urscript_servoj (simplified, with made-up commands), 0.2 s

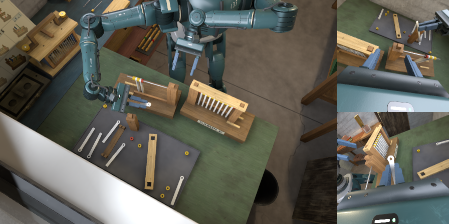R joints 98 90 -102 88 -23 74 -72, 425 -392 1056, 29 87 -39, 89 -40 -23, 12. L joints 118 -11 -89 109 -115 78 -81, 327 -203 1101, 63 -40 -66, -52 -85 2, 68. Torso joints 383. Base. Camera 825 -390 1907, -37 10 -92, 22 98 1
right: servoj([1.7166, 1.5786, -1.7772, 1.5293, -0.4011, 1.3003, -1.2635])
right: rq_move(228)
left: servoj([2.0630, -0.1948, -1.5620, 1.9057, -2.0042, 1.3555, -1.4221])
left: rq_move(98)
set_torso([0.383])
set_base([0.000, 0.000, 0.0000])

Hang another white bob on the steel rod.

right: servoj([1.7107, 1.7311, -1.8477, 1.5515, -0.2713, 1.3465, -1.4507])
right: rq_move(255)
left: servoj([2.0633, -0.1956, -1.5619, 1.9051, -2.0039, 1.3565, -1.4219])
set_base([0.000, 0.000, 0.0001])
